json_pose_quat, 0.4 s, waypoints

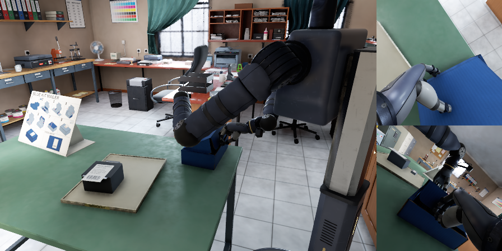R 385 31 921, 46 23 -86, 76 39 51, 0, tips 15 41 122, 24 51 125, 5 48 124, -10 42 59, -22 41 53. L 517 86 917, -47 -46 -76, -72 -30 62, 89, tips 15 5 124, 24 -99 125, 6 -99 125, -10 -40 66, -22 -39 60. Base. Camera -257 871 1425, 67 -64 -37, -70 -72 -1
{"right": {"position": [0.385, 0.031, 0.921], "rotation": [0.140, 0.503, 0.822, 0.227], "gripper": 0.000, "thumb": [0.015, 0.041, 0.122], "index": [0.024, 0.051, 0.125], "middle": [0.005, 0.048, 0.124], "ring": [-0.010, 0.042, 0.059], "little": [-0.022, 0.041, 0.053]}, "left": {"position": [0.517, 0.086, 0.917], "rotation": [0.338, 0.801, -0.488, -0.086], "gripper": 0.089, "thumb": [0.015, 0.005, 0.124], "index": [0.024, -0.099, 0.125], "middle": [0.006, -0.099, 0.125], "ring": [-0.010, -0.040, 0.066], "little": [-0.022, -0.039, 0.060]}, "base": [0.000, 0.000, 0.000]}

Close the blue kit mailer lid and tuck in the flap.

{"right": {"position": [0.385, 0.030, 0.923], "rotation": [0.145, 0.502, 0.820, 0.233], "thumb": [0.014, 0.042, 0.122], "index": [0.024, 0.050, 0.125], "middle": [0.005, 0.050, 0.124], "ring": [-0.010, 0.042, 0.060], "little": [-0.021, 0.041, 0.055]}, "left": {"position": [0.513, 0.084, 0.915], "rotation": [0.325, 0.804, -0.492, -0.076], "gripper": 0.091, "thumb": [0.015, 0.007, 0.124], "index": [0.024, -0.098, 0.126], "middle": [0.006, -0.100, 0.125], "little": [-0.021, -0.039, 0.060]}}
